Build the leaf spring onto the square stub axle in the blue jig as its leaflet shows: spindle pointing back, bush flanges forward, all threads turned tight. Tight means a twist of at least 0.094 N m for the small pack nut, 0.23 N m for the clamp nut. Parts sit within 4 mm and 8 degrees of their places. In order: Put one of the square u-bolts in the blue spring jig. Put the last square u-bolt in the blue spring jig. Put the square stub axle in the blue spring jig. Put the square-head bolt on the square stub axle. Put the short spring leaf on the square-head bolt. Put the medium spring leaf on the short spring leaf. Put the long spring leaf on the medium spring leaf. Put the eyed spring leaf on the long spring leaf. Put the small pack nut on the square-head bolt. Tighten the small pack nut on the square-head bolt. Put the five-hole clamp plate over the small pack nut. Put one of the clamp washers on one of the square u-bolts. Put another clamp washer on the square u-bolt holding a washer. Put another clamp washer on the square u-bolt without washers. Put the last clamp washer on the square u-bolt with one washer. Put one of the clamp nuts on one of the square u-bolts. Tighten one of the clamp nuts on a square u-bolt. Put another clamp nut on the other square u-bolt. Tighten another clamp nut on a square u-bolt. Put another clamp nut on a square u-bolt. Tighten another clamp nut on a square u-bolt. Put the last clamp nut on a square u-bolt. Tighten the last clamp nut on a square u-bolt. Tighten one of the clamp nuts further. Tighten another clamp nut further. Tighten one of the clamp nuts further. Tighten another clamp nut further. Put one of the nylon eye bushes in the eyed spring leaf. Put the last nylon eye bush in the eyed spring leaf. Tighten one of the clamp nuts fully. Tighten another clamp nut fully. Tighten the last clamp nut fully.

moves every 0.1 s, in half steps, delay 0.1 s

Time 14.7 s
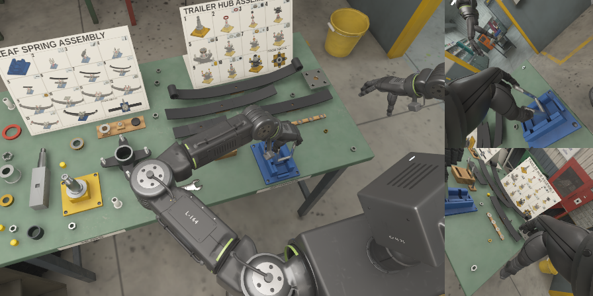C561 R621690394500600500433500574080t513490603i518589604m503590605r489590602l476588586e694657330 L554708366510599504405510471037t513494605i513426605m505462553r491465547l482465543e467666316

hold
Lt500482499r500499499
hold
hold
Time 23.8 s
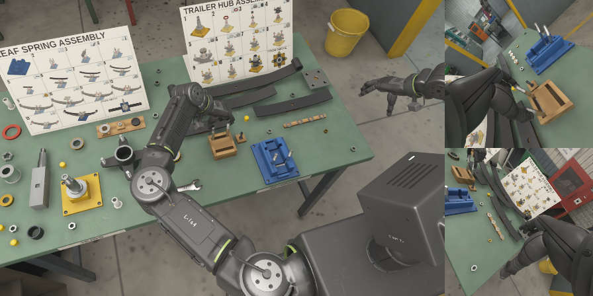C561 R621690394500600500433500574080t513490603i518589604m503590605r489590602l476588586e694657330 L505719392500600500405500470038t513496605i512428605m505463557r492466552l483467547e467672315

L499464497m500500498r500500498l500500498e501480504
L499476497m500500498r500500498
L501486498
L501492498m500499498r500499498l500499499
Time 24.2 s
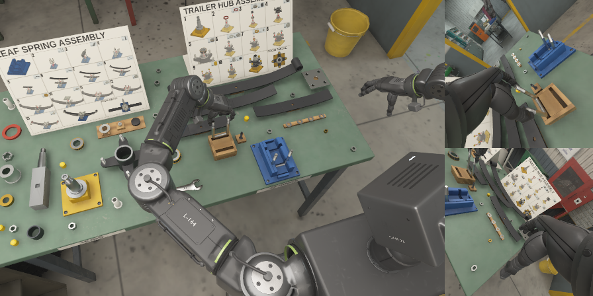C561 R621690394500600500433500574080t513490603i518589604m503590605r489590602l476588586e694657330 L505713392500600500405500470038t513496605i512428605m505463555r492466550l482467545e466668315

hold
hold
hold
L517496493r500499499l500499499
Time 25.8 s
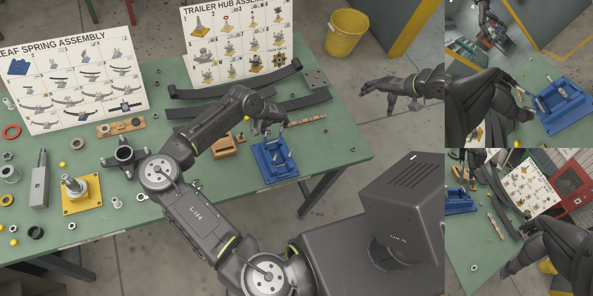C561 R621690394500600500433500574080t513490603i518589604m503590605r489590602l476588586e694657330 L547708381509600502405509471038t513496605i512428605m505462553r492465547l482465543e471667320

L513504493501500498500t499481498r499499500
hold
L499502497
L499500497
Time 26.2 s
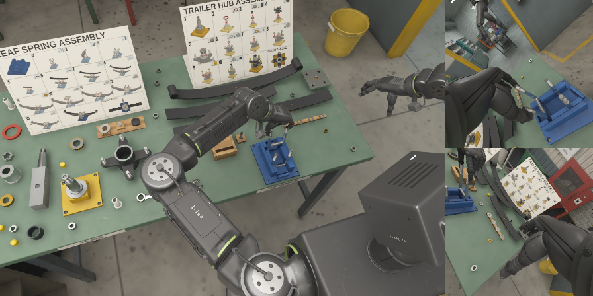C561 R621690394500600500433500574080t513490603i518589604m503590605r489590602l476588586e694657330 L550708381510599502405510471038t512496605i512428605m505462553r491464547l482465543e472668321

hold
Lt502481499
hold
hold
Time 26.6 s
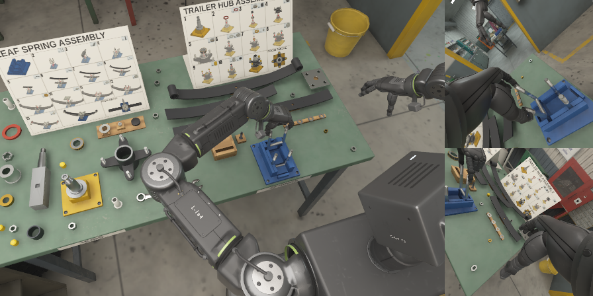C561 R621690394500600500433500574080t513490603i518589604m503590605r489590602l476588586e694657330 L550709381510599502405510471038t512496604i512428605m505462553r491464547l482465543e472668321

L499502496500498500500
L500506494500496500500
L496512492
L494518494
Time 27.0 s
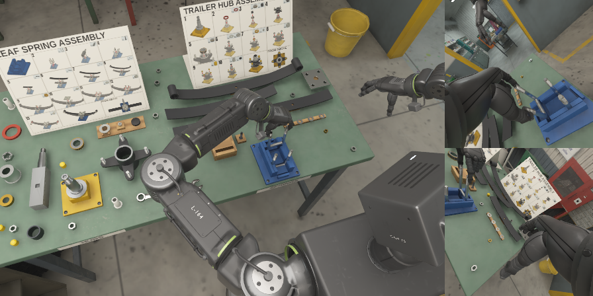C561 R621690394500600500433500574080t513490603i518589604m503590605r489590602l476588586e694657330 L550710380510599502405510470039t512496605i512428605m505462553r491464547l482465543e472668321

L492522493
L493522496499500502500e500502500
L495514496
hold
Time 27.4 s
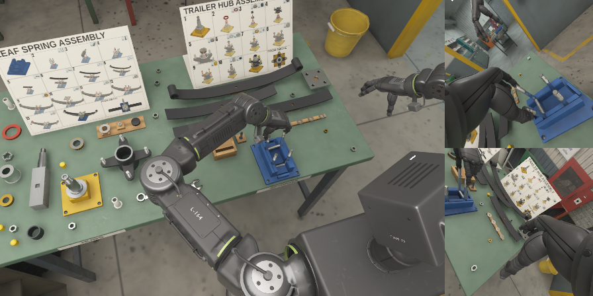C561 R621690394500600500433500574080t513490603i518589604m503590605r489590602l476588586e694657330 L549714380509600502405509469039t512496605i512428605m505462553r491464547l482465543e471670320

hold
hold
L505502497498498508500
L511508499496498513500
L514514502497498516500
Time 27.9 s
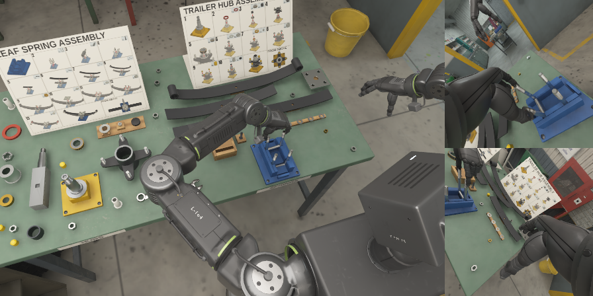C561 R621690394500600500433500574080t513490603i518589604m503590605r489590602l476588586e694657330 L549714380508600502405508469038t512496605i512428605m505462553r491464547l482465543e472669321

L512518502498500514500
L506520500
L503524497
L499522497
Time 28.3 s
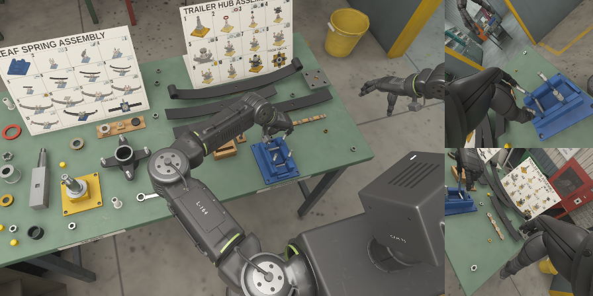C561 R621690394500600500433500574080t513490603i518589604m503590605r489590602l476588586e694657330 L551717380500600500405500468039t512496605i512428605m505462553r491464547l482465543e475668324

L499516497
hold
hold
hold
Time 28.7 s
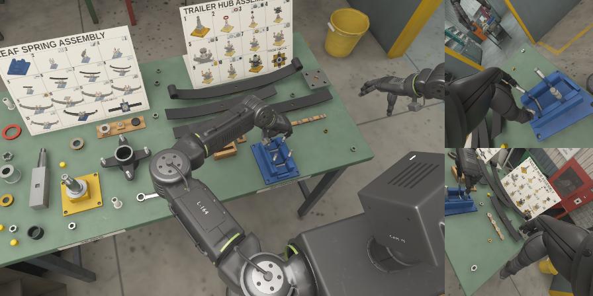C561 R621690394500600500433500574080t513490603i518589604m503590605r489590602l476588586e694657330 L551721380499600500405499469039t512496604i512428605m505462553r491464547l482465543e476669324

Lt501490500i501509500
L499500497t501500500i500501500
Lt500501500i500499500
Lt500501500i500498500
Lt500501500i500498500
Lt500502500i500497500
Lt500508500i500491500m500501503r500502502l500501502
Lm500500505r500501502l501502503
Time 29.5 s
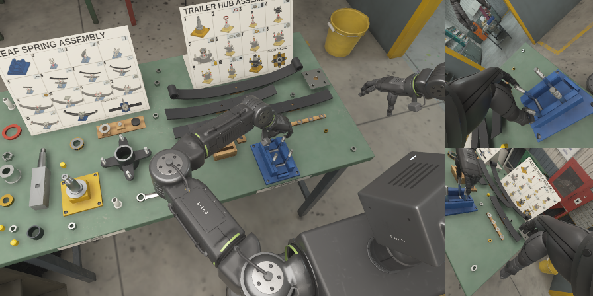C561 R621690394500600500433500574080t513490603i518589604m503590605r489590602l476588586e694657330 L551721380499600500405499468045t512500604i512424605m505462553r491464547l482465543e476669324

Lt501504500m500500505r500502506l500502504
Lt501499500m500500505
Lm500500504r500500503
Lm500501504r500500502l501500501
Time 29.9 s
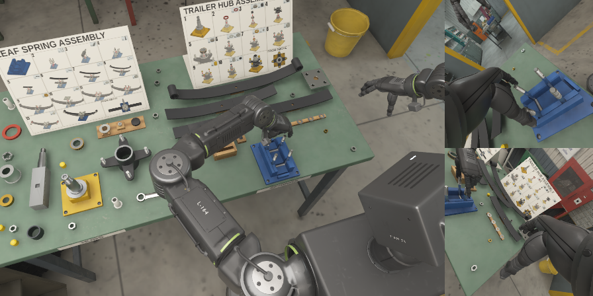C561 R621690394500600500433500574080t513490603i518589604m503590605r489590602l476588586e694657330 L551721380499600500405499468054t513506605i512417605m505463558r491466552l482467547e476669324

Lr500500502l501500501
Ll501500501
Ll500500501
Lr500500501l500500502
L499488497
L499468497
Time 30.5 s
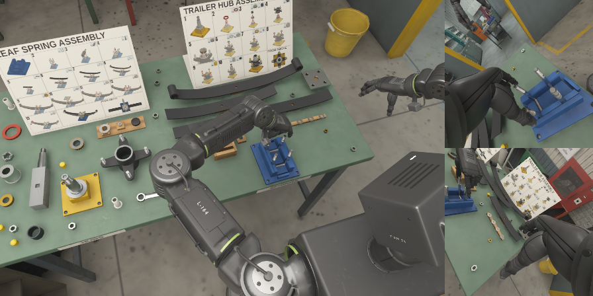C561 R621690394500600500433500574080t513490603i518589604m503590605r489590602l476588586e694657330 L551721380499600500405499468052t513505605i512417605m505464562r491466555l482467549e476669324

L499442497
L499418497
L499410497e497454501
L499416496e501456503
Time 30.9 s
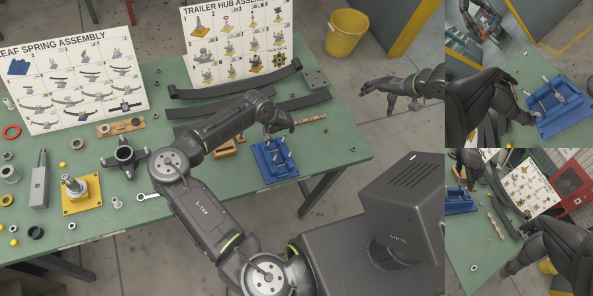C561 R621690394500600500433500574080t513490603i518589604m503590605r489590602l476588586e694657330 L551713380499600500405499468052t513505605i512417605m505464562r491466556l482467550e475666324

Re497496501 L499438496e501466503
L499464497
hold
hold
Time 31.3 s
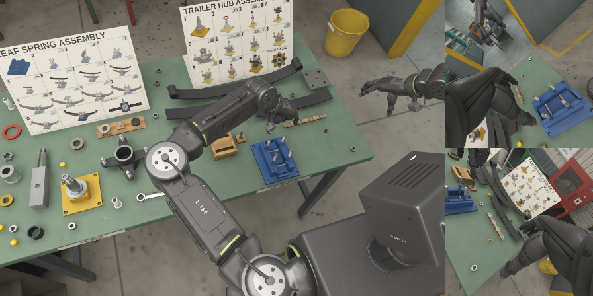C561 R621690394500600500433500574080t513490603i518589604m503590605r489590602l476588586e694657330 L551701380499600500405499468052t513505605i512417605m505464562r491466556l482467550e475659324

hold
hold
Rm500499500
Ri498500500m500487500r500493501l500499501
Ri497500500m500460488r500468497l501483506
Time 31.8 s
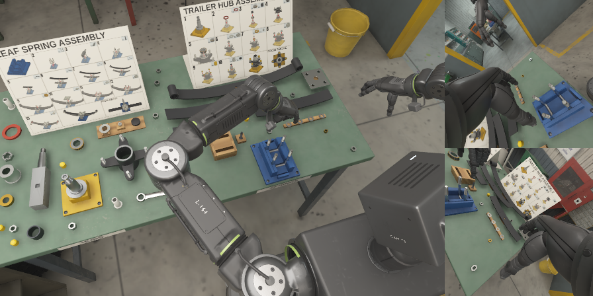C561 R621690394500600500433500574080t513490603i518589604m503589605r489590602l476588586e694657330 L551700380499600500405499468052t513505605i512417605m505464562r491466556l482467550e475659324

Ri496500500m501453471r501447476l505456499
Ri497500500m502463460r502453458l506447476
Ri498500500m502483468r502475461l504463460
Rr500495476
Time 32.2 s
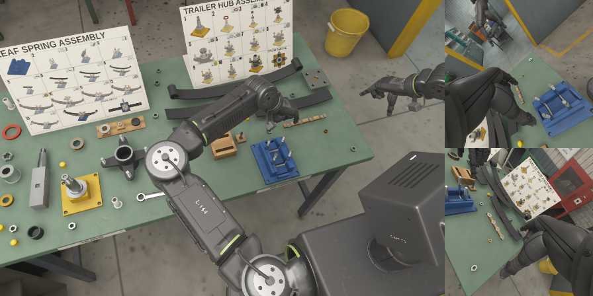C561 R621690394500600500433500574062t513490603i514589604m505539573r491535573l482537577e694657330 L551700380499600500405499468052t513505605i512417605m505464562r491466556l482467550e475659324

Rr500499493l500500485
Rr500500495l501501495
Rm500500499r501500498l501500498 B501502502
B505507509
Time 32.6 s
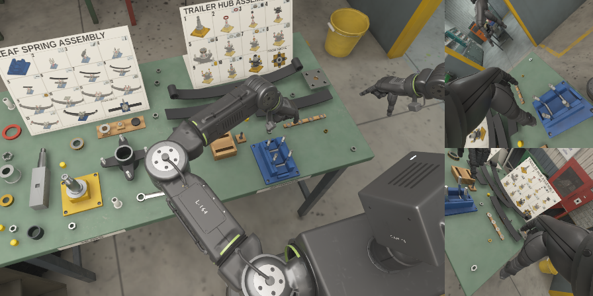C561 R621690394500600500433500574060t513489603i513589604m505536563r491533558l482533552e694657330 L551700380499600500405499468052t513505605i512417605m505464562r491466556l482467550e475659324

Rr500500499l500500499 B511515520
B517524531
Rr500500499 B522532540
B527539548
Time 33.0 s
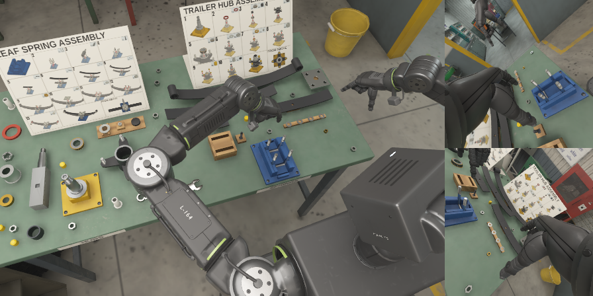C561 R603690400499600500428499569060t513489603i513589604m505536562r492533556l482533550e683656339 L534700381499600500408499462052t513505605i512417605m505464562r491466556l482467550e464659320

B530545556
B533550562
B535554567
B536556570
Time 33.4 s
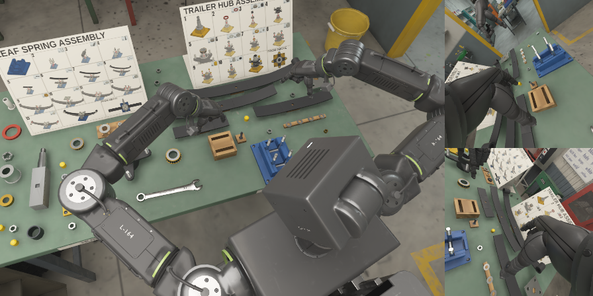C561 R555690408499600500417500556060t513489603i513589604m505537562r492534556l482533550e647656360 L491700377499600500416499446052t513505605i512417605m505464562r491466556l482467550e435659307

B537557571
B537557571
B536556569
B534553565
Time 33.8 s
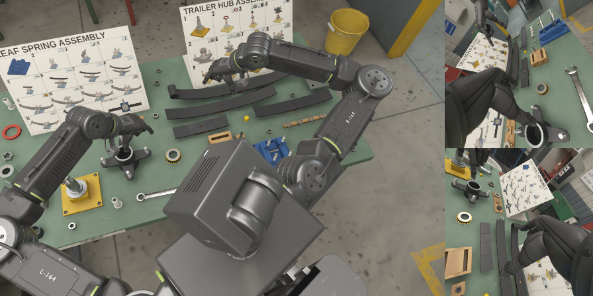C561 R496690406500600500407500537060t513489603i513589604m505537562r492534556l482533550e597656379 L440701363500600500429499430052t513505605i512417605m505464562r491466556l482467550e400659282

B532548560
B528543554
B524536546
B520529536
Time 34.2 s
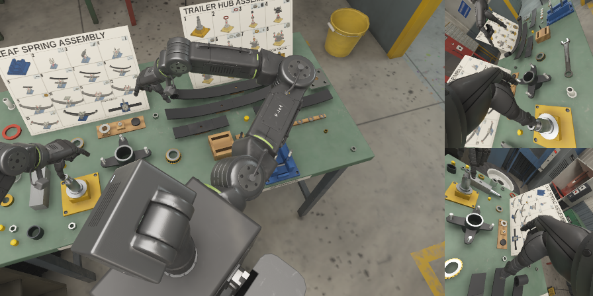C561 R449690395500600500402500520060t513489603i513589604m505537562r492534556l482533550e551657386 L401701342500600500442500418052t513505605i512417605m505464562r491466556l482467550e376659255

B515521526
B509513516
B504505507
hold
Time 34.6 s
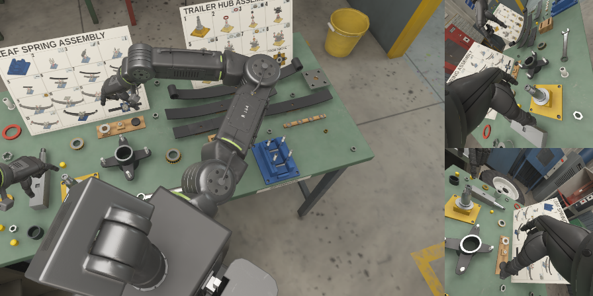C561 R431690388500600500401500513060t513489603i513589604m505537562r492534556l482533550e530657387 L386701332500600500448500414052t513505605i512417605m505464562r491466556l482467550e366659241

hold
hold
hold
R497498495
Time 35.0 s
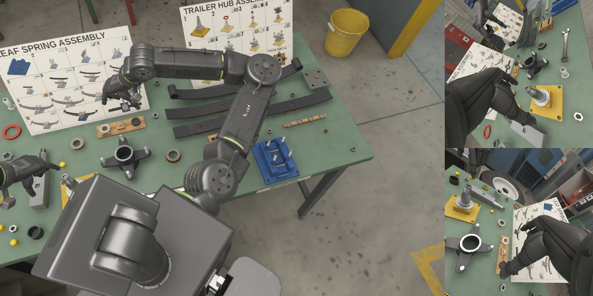C561 R432690389500600500401500513060t513489603i513589604m505537562r492534556l482533550e529657387 L388700333499600499448499415052t513505605i512417605m505464562r491466556l482467550e366659241

hold
hold
hold
hold
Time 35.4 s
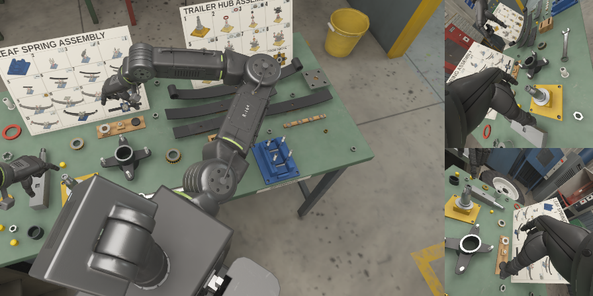C561 R431690389500600500401500513060t513489603i513589604m505537562r492534556l482533550e529657387 L387700333500600500448499415052t513505605i512417605m505464562r491466556l482467550e366659241

hold
R482510490500498500500t500503501i500497501 L483510495t500497500i501503500
R459522483498494499500t500509501i500491501 L464524495t500495500i501505500
R433538475496490499500t500511501i500489501 L439540493t500495500
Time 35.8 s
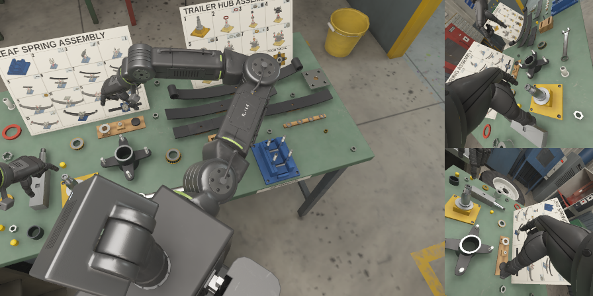C561 R430691388500600500401500513059t513491604i513587604m505536562r492534556l482533550e528656387 L386701333500600500448499414049t513503605i513419605m505464562r491466556l482467550e366659241

R412550468496488501500t500511500i500489500 L425550491502504501500t500496500i500504500
R399558462496488501500t500511500i500488500 L436542490509514505500t500496500i500505500
R395562461496488501500t500512500i500493500 L459528491513524511500t500499500i500501500
R393562460496486501500t500513500i500487500m500500499r500500499l500500499e379482510 L475518492519532514500t500494500i500506500m500500499r500500499l500500499
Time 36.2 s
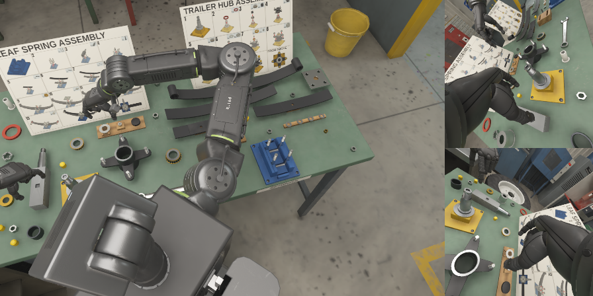C561 R414700383501600497400501506037t513505604i513572605m505536562r492534556l482533550e514652391 L374709332499600502444501417041t513498605i513425605m505464562r491466556l482467550e365665240

R393562460493486502500t500502500i500498500m499500500l501500500 L482514492520534515500t500499500i500501500m500500501r501500500l501500500
R391562459493486502500t500501500i500496500m500500501l501500500 L482514492520536515500t500497500i500504500m499500500
R389562459495486503500t501518496i501482496m500500499r500500498l500500499 L482516492519536514500t499500500i500499500m500500501
R389562459495486503500t500501500i499500500m501500500r499500500l499500500 L483518493519536514500t500499500e503520499
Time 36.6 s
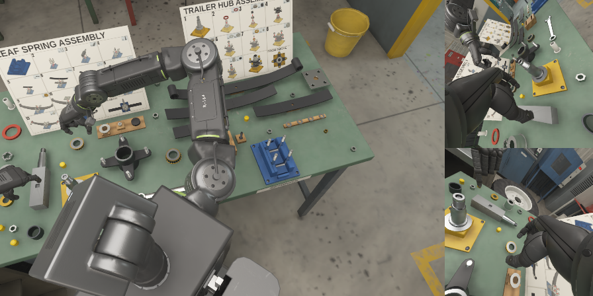C561 R397709377502600493400502498028t513511605i513566605m505536562r492534555l483533550e493650392 L371712332492599514430504429037t513495605i513427605m505464562r492466555l482467550e366670238

R391562459495486503500r500500501 L485520493519536512500r499500500e503518497
R391562459495486503500m500500501r500500501l500500501 L485520493521536513500
R393564460495486503500 L487522494521536513500t500501500
R398560464495488503500 L491524495520536515500t500501500
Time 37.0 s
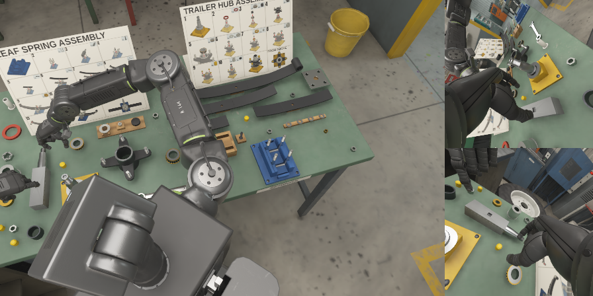C561 R375722370503599489401501488025t513513605i512566605m506536562r492533555l482533550e471656388 L367716331489595529414506450037t513494605i513426605m505464563r492466555l483467550e366674237

R412556468495490503500 L493524496519536514500
R434546475497492503500 L495524496519536514500
R457536482 L497528495519534514500
R476524488501498503500 L499542496515526511500
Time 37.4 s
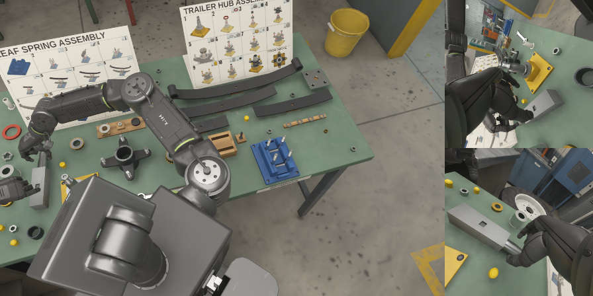C561 R360732365503599486402501481026t513512605i512566605m505536563r492533555l482533550e455667380 L365720331489590543404503471037t513495605i513426605m505464563r491466555l483467550e367678237

R489514494 L501558496508516507500
L501560498503508503500
L501548498
L503532499
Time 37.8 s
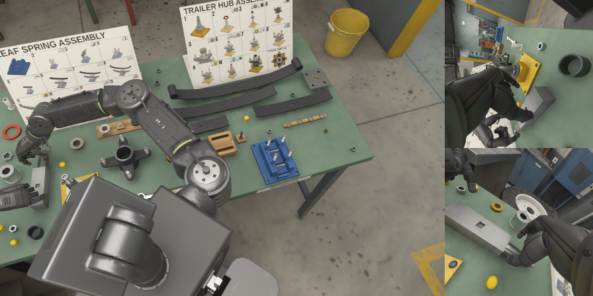C561 R358735364503599487402500481026t513512605i512566605m505536563r492533555l482533550e451671377 L365729331491587549402500481037t513495605i513426605m505464563r491466555l483467550e369684238

R503498499 L503516499
L503506499
L503502499
hold
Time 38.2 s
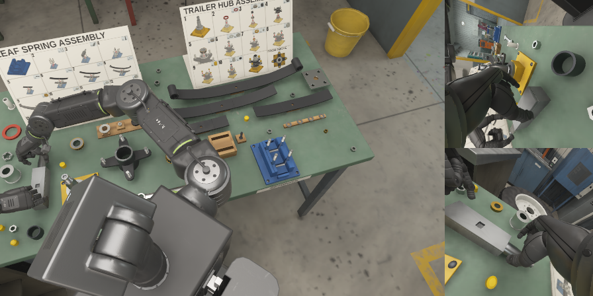C561 R358735364503599487402500481026t513512605i512566605m505536563r492533555l482533550e451671377 L365733331490587549402500481037t513495605i513426605m505464563r491466555l483467550e369686238

hold
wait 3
R503512499 L503508499
R504524499 L501518498502500501500e503504505
R504534499 L501524498
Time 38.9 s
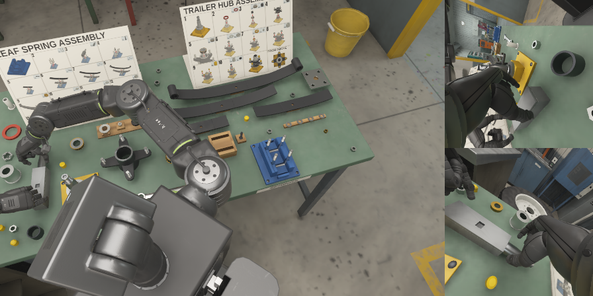C561 R358735364503599487402500481026t513512605i512566605m505536563r492533555l482533550e451671377 L365733331490587549402500481037t513495605i513426605m505464563r491466555l483467550e369687238

R505532497 L501524498
R503526497 L503518497
R503518499 L503512497
L503506499
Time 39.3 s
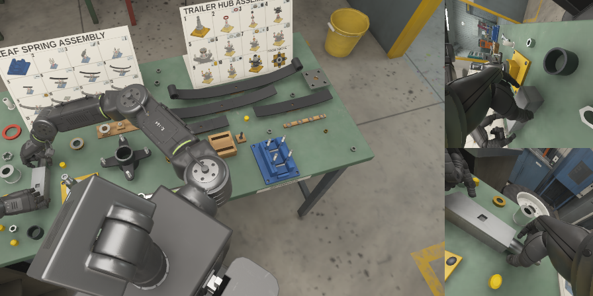C561 R358741364503599487402500481026t513512605i512566605m505536563r492533555l482533550e451674375 L365738331490586549402500481037t513495605i513426605m505464563r491466555l483467550e370688238

hold
hold
Rt500504500i501497500 Lt500498500i500502500
Rt500506500i501495500 Lt500496500i500504500
Rt500506500 Li500504500
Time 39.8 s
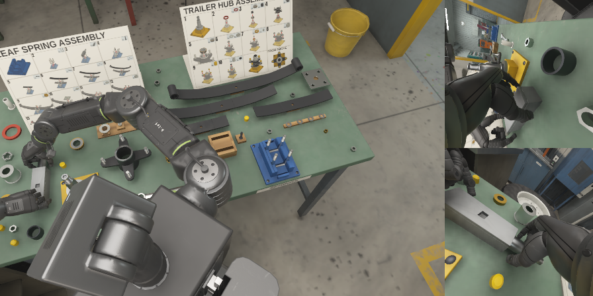C561 R358742364503599487402500481026t513513605i512566605m505536563r492533555l482533550e450675375 L365739331490586549402500481037t513495605i513427605m505464563r491466555l483467550e370688239

Rt500505500i500495500 Lt500496500i500505500
Rt500504500i500495500 Lt500497500i500505500
Rt500504500i500495500 Lt500496500i500505500
Rt500504500i500495500 Lt500496500i500505500
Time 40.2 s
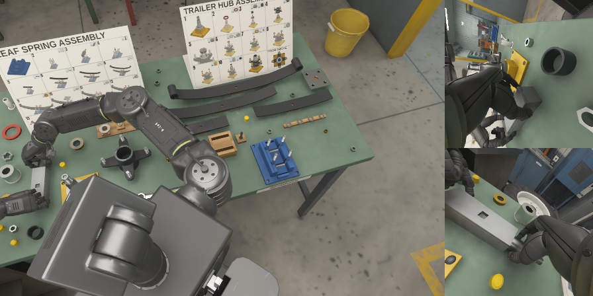C561 R358742364503599487402500481017t513519605i513561605m505536563r492533555l482533550e450675375 L365738331490586549402500481031t513491605i513432605m505464563r491466555l483467550e370688239

Rt500505500i500495500 Lt500496500i500505500
Rt500501500i500499500 Lt500496500i500505500
Rt501517494i502483494m500500499r500500499l500500499 Lt500496500i499500500
Rt504533485i506468484m500500497r500500498l500500498 Lt501483497i502517496m500500499r500500499l500500499
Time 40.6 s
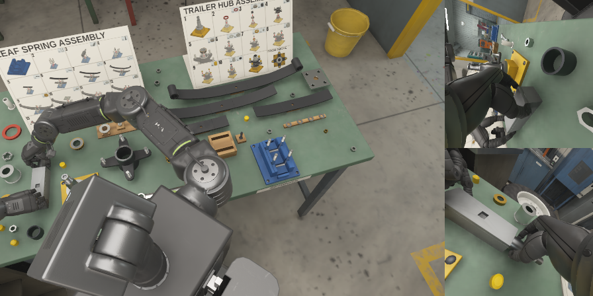C561 R358742364503599487402500481012t513521605i513557606m505536563r492533555l482533550e450675375 L365738331490586549402500481024t513487605i513437606m505464563r491466555l483467550e370688239

Rt506543474i509459473r500500497l501500498 Lt503466489i505533487m500500497r500500497l500500498
Rm500500497l501500498 Lt505455479i508544476
Rt506542474m500500497r500500498l501501498 Lm500500497l501500498
Rt506541475i509459473r500500498 Lt505455477i509544475m500500497r500500498l501500498
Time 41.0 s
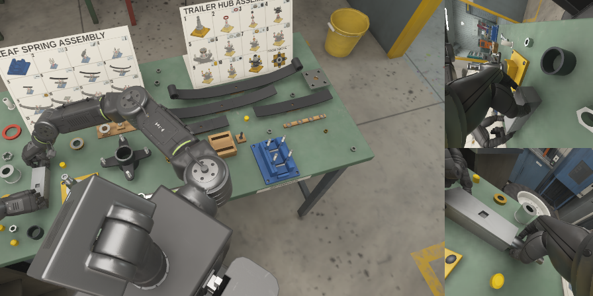C561 R358743364503599487402500481008t513525604i513556605m505537559r492533553l483533548e450676375 L365739331490586549402500481020t513484605i512438605m505464560r491466553l482467548e370688239

Rm500500497r500500498l500500498 Lr500500498
Lt505457478i509546474m500500497r500500498l500500498
Rt506538477i509457472m500500497r500500498l500500498
R503492497499500502500 Lt504459479m500500497r500500498l500500498
hold
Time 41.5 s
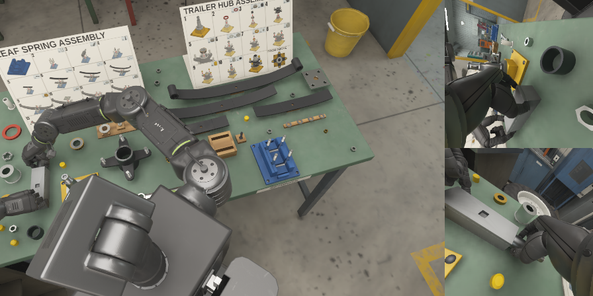C561 R358743364503599487402500481007t513527603i513557605m506537555r492533550l482534545e450676375 L364739331490586549402500480019t513481604i512436605m505463556r492467551l482467546e370688239

Rm500501498r500501498l500501498
Lm500499498r500499498l500499499
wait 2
Rr499501499
R503490499 L505494497
R503488499e490494497 L505492497
R503484499 L505488497
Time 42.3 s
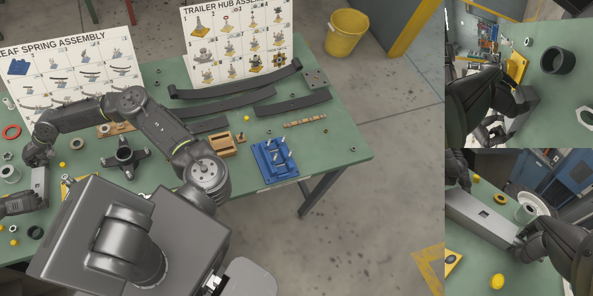C561 R358743364503599486402500481008t512527603i513557605m505538553r491535547l482535543e451676375 L365739331490586549402500480020t513481604i512436605m505462553r492466548l482466544e370688238

R503482499 L505486497
R505480497 L505484497
R505480497500500500500 L505480497
R505478497 L505478497
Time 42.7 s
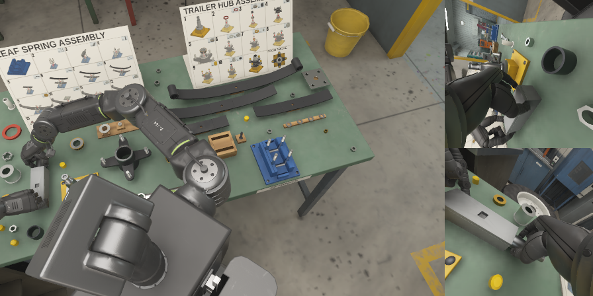C561 R358742364503599486402500481008t512527603i513557605m505538553r491535547l482535543e451674376 L365738331490586549402500480020t514481604i512436605m505462553r492466548l482466544e370688238

R503476497 L503476497
R503474497 L504470495
R503470499 L504470495
R504472499 L506474495
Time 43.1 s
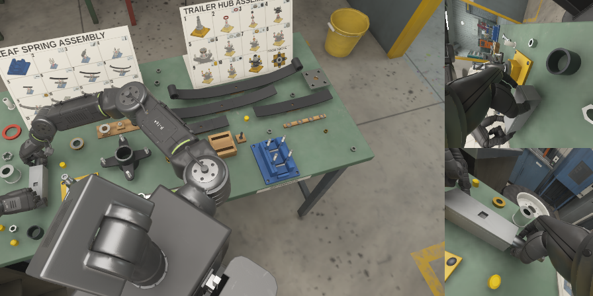C561 R358739364503599486402500480008t512527603i513557605m505538553r491535547l482535543e451672376 L365735331490586549402500480019t514481604i512435605m505462553r492466548l482466544e369687238

R504476499 L505482497t502460480i508548473r500499499l500499499
R504482499 L505486497
L503488497
hold
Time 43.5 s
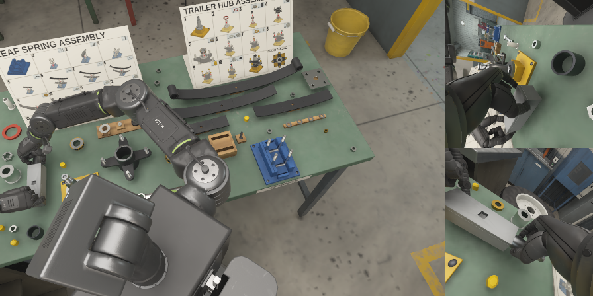C561 R358736364503599486402500480008t512527603i513557605m505538553r491535547l482535543e451671377 L365732331490586549402500480020t514481604i513436605m505462553r492465547l482465543e369686237

hold
hold
R512472489 L512474487
R519454479 L520454477
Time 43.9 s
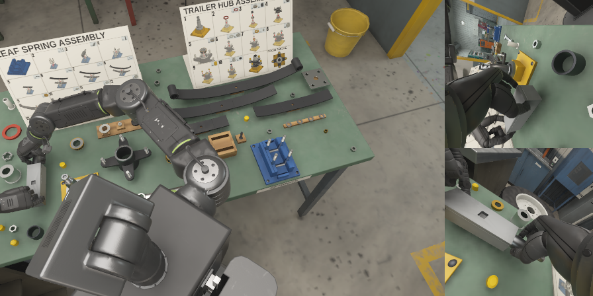C561 R358736364503599486402500480008t512527603i513557605m505538553r491535547l482535543e451671377 L364732331490586549402500480020t514481604i513436605m505462553r492465547l482465543e369686237

R530428463 L531430462e487468460
R540414452 L541416450e487462448
R547402444 L548406442e488460444
R549404444500498500500 L552406441499500497500e492462445
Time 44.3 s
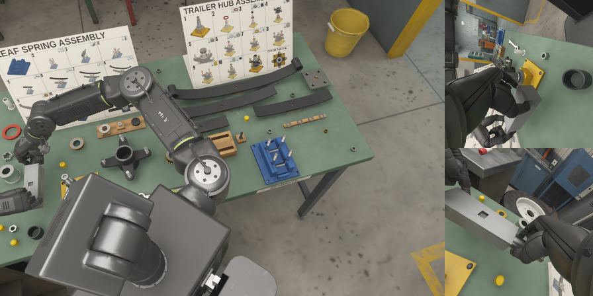C561 R363725358503599487402500481008t512527603i513557605m505538553r491535547l482535543e455663380 L369721325489586550402500480020t514481604i513435605m505462553r492465547l482465543e367681230

R540416452498488499500 L555418452499490497500e495466448
R530434463498476499500 L560436469499478497500e498468453
R523452474498466499500 L564454484499468497500e499472464
R519458479498460499500 L566460496501462498500e499472477
